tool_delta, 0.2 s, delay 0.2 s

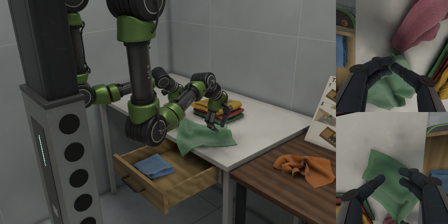R 180 603 1271, 4 99 11, -81 10 -57, 26, tips 0 -22 146, 12 21 147, -12 21 146. L 29 632 1466, 16 99 6, 69 -15 71, 0, tips 0 6 142, 12 -8 145, -12 -8 145. Base. Camera 1479, -2 38 92, 100 5 0

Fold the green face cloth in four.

R500500500500500500499t500500500i500499500m500499500 L499499501500500500501t500485492i500513494m500514494 B500500500
